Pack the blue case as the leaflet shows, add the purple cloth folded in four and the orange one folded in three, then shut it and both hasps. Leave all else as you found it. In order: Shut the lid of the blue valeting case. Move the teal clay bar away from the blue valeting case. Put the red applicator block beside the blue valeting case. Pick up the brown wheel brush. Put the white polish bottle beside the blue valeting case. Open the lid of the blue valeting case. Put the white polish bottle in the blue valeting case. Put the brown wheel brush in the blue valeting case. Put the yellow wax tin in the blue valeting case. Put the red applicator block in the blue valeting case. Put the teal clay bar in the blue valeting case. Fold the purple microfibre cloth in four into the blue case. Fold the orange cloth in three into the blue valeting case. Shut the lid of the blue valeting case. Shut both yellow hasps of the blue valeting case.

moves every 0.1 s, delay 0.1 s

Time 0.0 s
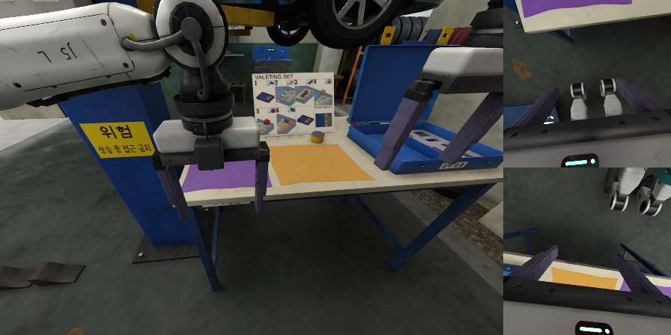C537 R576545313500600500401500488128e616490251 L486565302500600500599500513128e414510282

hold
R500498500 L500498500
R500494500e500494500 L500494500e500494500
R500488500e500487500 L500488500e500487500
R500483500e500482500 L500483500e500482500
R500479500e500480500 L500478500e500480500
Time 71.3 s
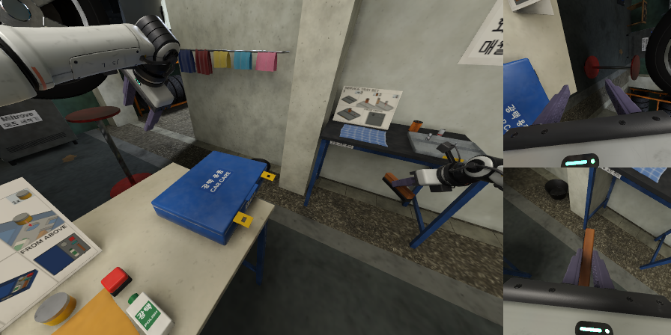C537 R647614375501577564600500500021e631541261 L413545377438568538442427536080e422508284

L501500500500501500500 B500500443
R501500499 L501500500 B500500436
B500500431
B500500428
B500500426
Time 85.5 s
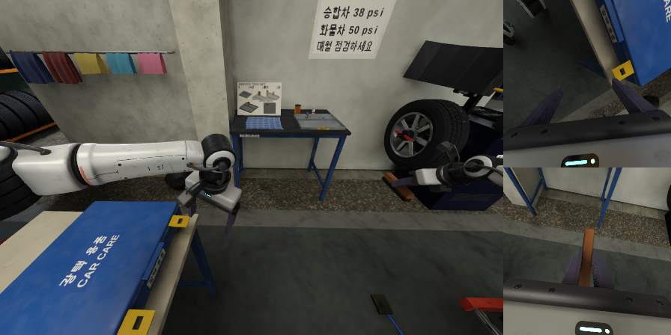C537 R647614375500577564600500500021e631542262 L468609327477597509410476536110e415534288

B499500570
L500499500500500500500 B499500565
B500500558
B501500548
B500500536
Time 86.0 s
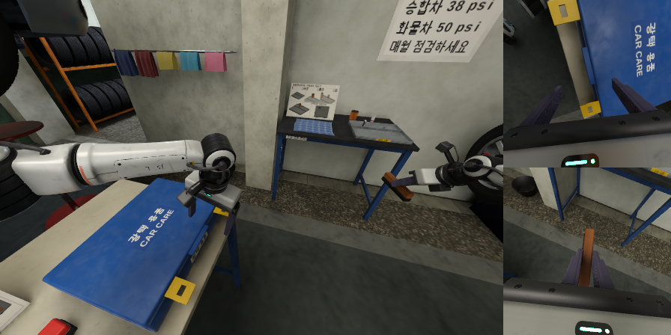C537 R647614376501577564600500499021e631542262 L468609327478597509410476535110e416534288

R501500499 L501500500 B500500522
R502499498 B500500509
R502500498
L501500500
hold
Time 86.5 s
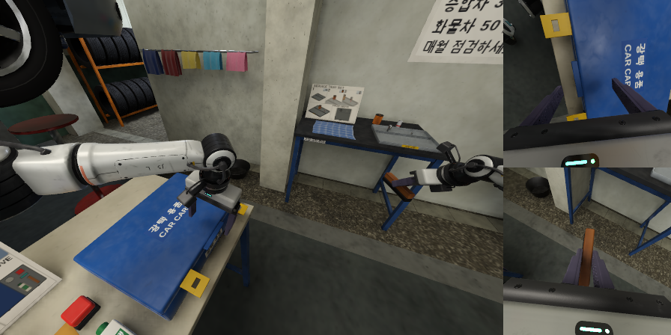C537 R647614375501577564600500500021e631542261 L468609327477597509410476535110e416534288

hold
hold
L492514502501500503500
L484527503502501506500
L482529504503501506500
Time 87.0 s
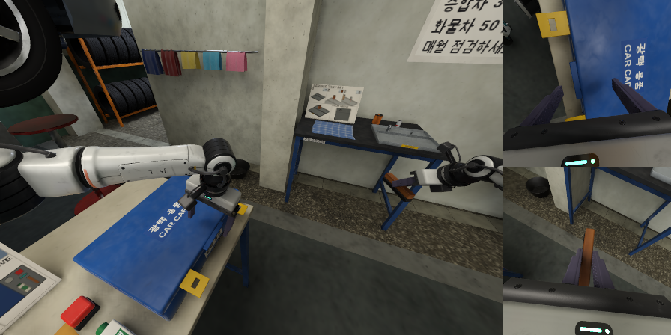C537 R647614375500577564600500500021e631542261 L465613327474596510411472535110e416535289

L484524504503500505500
L487517504502500505500
L489508504502500505500
L493494503
L496481502501500502500
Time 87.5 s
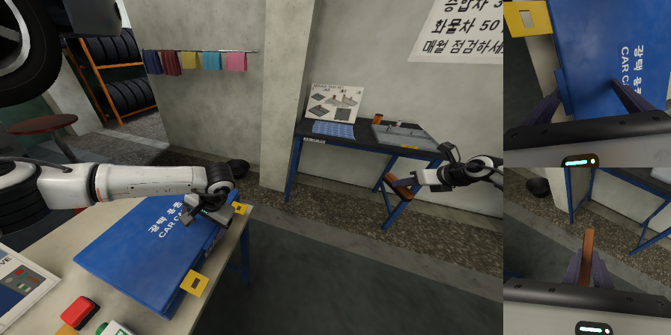C537 R647614375500577564600500500021e631542261 L458622329465593514414462534110e416540289

L494473502501500502500
L492470503501500503488
L489461504502500504500
L486452506502500505474
L482447507502499505500
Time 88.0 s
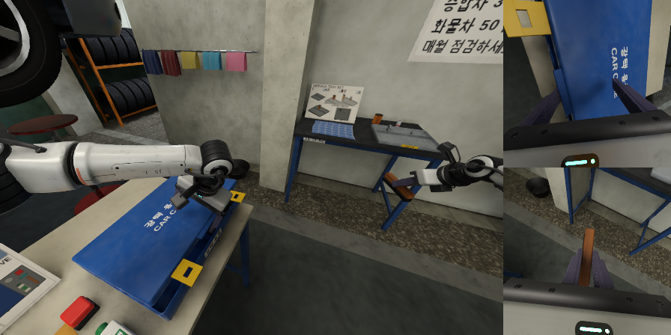C537 R647614375500577564600500500021e631542261 L455605330461591516416458534112e415532288

L478447508502499506460e497460490
L473448510503499506500e498453486
L471449511503499506489e498459485
L469452512502500506500e497465484
L467454513502500506500e496469483
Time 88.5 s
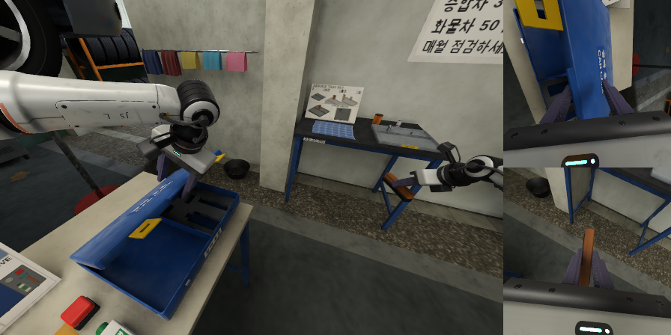C537 R647614375500577564600500500021e631542261 L444576335453586519420449532066e414511282

L464457514502500506500e493477484
L461461515502500505500
L458466516502500505500
L455471517502500505500
L453477518502500505500
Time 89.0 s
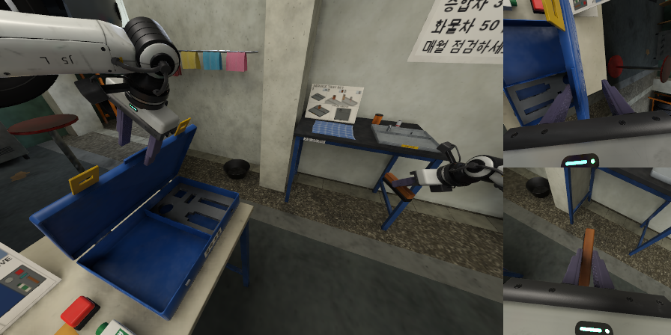C537 R647614375500577564600500500021e631542261 L423555343445581522425441530066e409500274

L451482520503500505500
L449490520503500505500
L449497520502500505500
L451504520502500506500
L455508519502500506500
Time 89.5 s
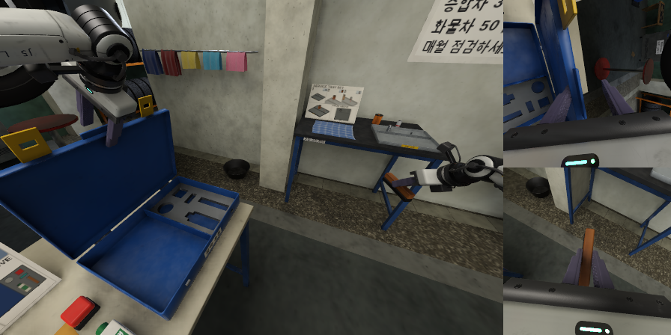C537 R647614375500577564600500500021e631542261 L395548354438575524431433528065e403502271

L461510515502500504500
L468508512502501504500
L474505510502501503500
L481501508502500502515
L496497502
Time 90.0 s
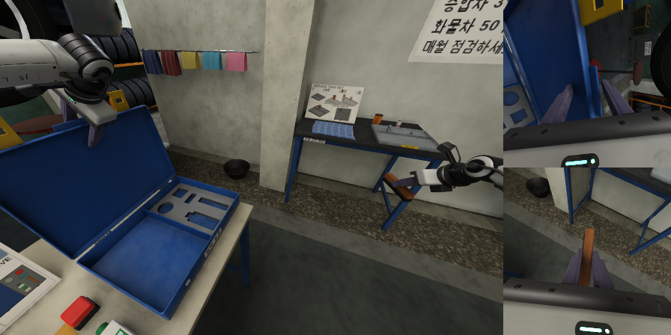C537 R647614375500577564600500500021e631542261 L376552362433569527436428526065e399507272

L511494497500500501500
L518488494
L519484493
L515485493
L511489495
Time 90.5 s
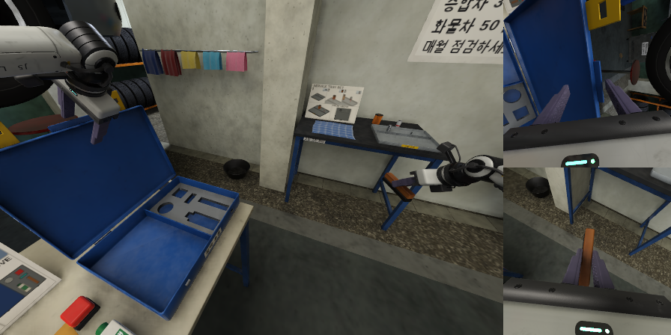C537 R647614375500577564600500500021e631542261 L382547360432568527437427525080e400505272

L506494498
hold
hold
L506505482495504498490
L512510462490508496500
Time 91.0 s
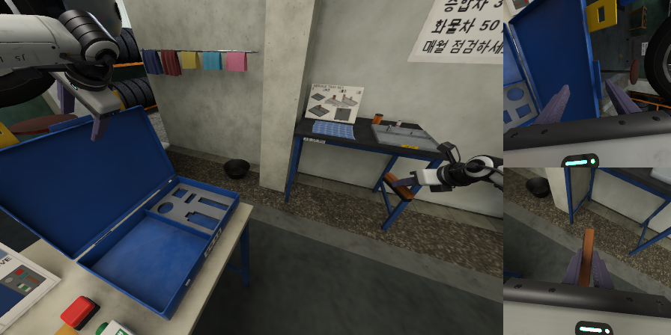C537 R647614375500577564600500500021e631542261 L385545358433569527437427527080e401503271

L515513448487511494500
L518517442484513492500
L520522440482516491500
L522527441482518490500
L523533444482519489500e475513473
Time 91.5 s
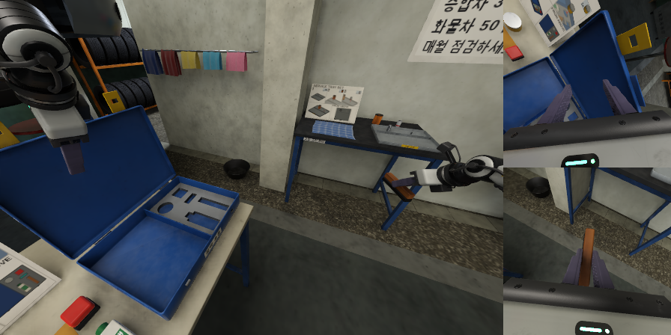C537 R647614375500577564600500500021e631542261 L395554328449583522440447561070e385503256

L523538447482521488500e477517475
L523542451482523487500e478522477
L523545455484524486500e480525478
L523547457485525486500
L523547458487525485500
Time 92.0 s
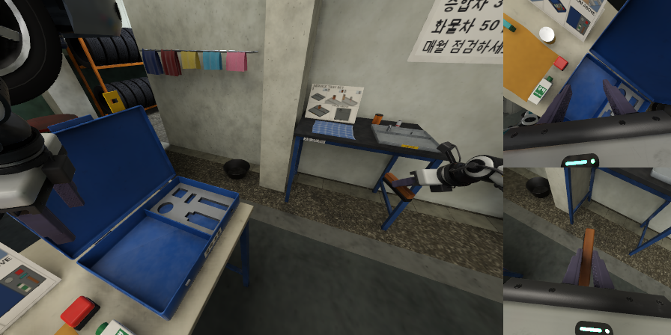C537 R647614375500577564600500500021e631542261 L407577301476597510467482593070e372514242

L523546458489525484500
L523545458491526484500
L523544459493526483500
L522543460495525483500
L520540464497522484500
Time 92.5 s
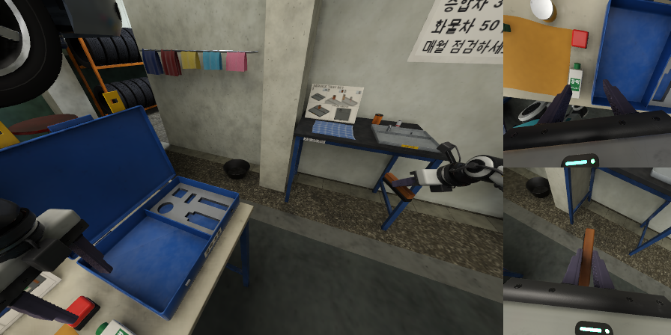C537 R647614375500577564600500500021e631542261 L420602278508600497515502599070e364531227

L517535470498519486500
L510529481499512492500
L504523492500505497500
L501512498
L500503500
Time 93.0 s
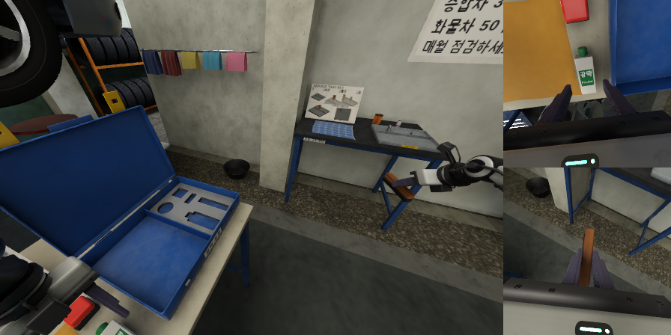C537 R647614375500577564600500500021e631542261 L426619266524597490538500592070e362539217

L500500500499500500500
hold
L499500500500500500500
hold
L500502500
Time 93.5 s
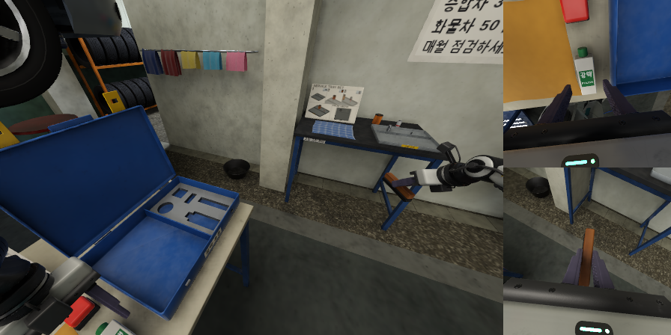C537 R647614375500577564600500500021e631542261 L426619266524597490538500592070e362539217

L500512500
L500523500
L500525500
L500523501
L500519501
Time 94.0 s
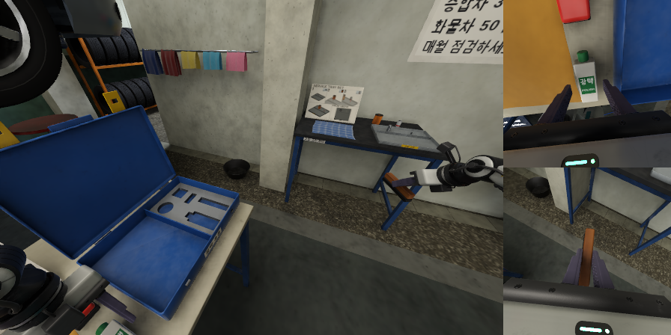C537 R647614375500577564600500500021e631542261 L426628266524597490538501592070e363540220

L500516500
L500509500
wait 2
L500500500500500500460
L500500500500500500460
L500500500500500500460
hold
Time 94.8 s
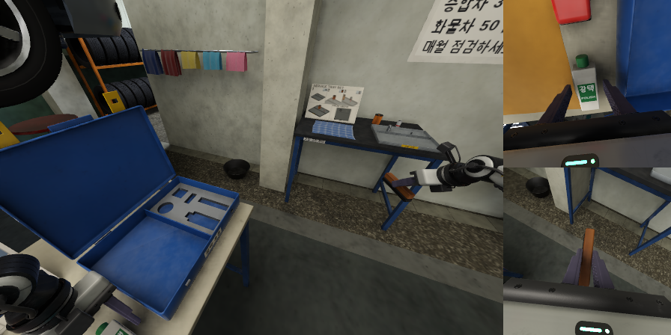C537 R647614375500577564600500500021e631542261 L426634266524597490538500592070e363540222

hold
L500500499500500500460
R497500500500499500500 L500497500500500500490
R480499499499496499500 L500482500500500500490
R461497499497492499500 L500465502500500500490
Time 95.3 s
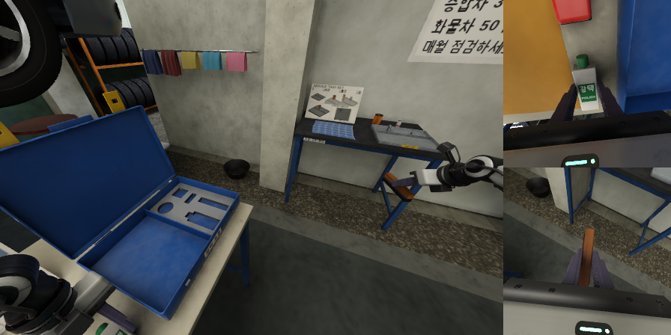C537 R647614375500577564600500500021e631542261 L426634266524597490538501592045e363540222

R445496499496489499500 L503456510
R436496499496487499500 L507455522
R433497499496486499500 L512465539e506480540
R432496499496486499500 L517477552
R432496499497485500500e493495516 L518483558
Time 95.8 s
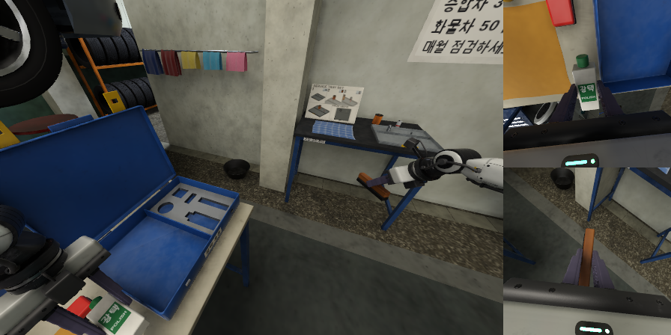C537 R617612375489581558598498521021e630540263 L429613276524597489538501592045e364535229

R432495499497485500500e489495519 L519486558501499499500
R433495498498485500500e487495521 L519489559
R433496498498486501500 L518493560
R433496498499486501500 L519497560
R433496498499485501500 L519501560
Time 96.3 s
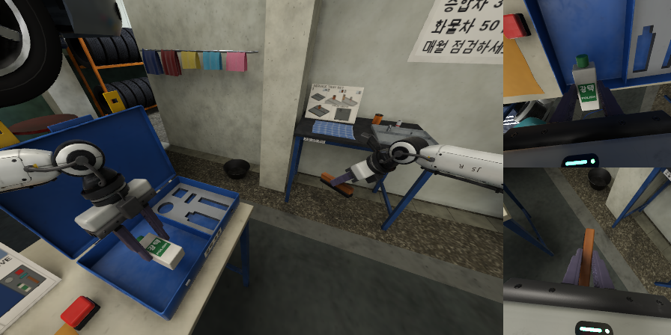C537 R579610374475584549588499547021e624538274 L440605309524596489538501593045e377527259

R433495498499485501500 L518505560
R432494499500485502500e476497526 L517508560
R433495499501486502500e473498527 L515513553501499501500
R434495499501486502500e471499525 L512518543
R433495498501486503500 L507527527e529519516
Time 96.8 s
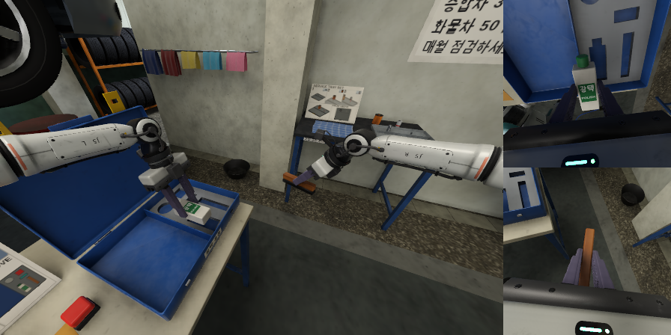C537 R541608374461583539571501570021e611537288 L451609341524596489538501593045e401532282

R433494498502486503500 L502534514e516519508
R433493498503486503500 L498531506e507514503
R434495498503486503500 L497525501
R440494499503487504500 L499512500
R448495499503489504500 L500504499
